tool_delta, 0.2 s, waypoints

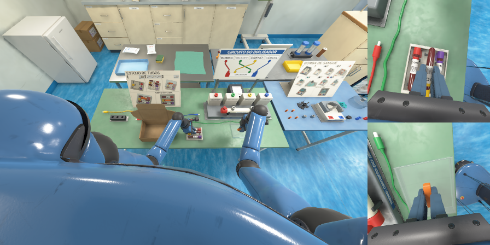R 401 769 363, 0 100 0, 0 0 -100, 13. L 76 839 379, 50 87 -1, 0 0 -100, 15. Base. Camera 1714, 0 88 48, 100 0 0

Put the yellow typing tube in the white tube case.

R499500499500500500487 L497500503500500500497 B500500500
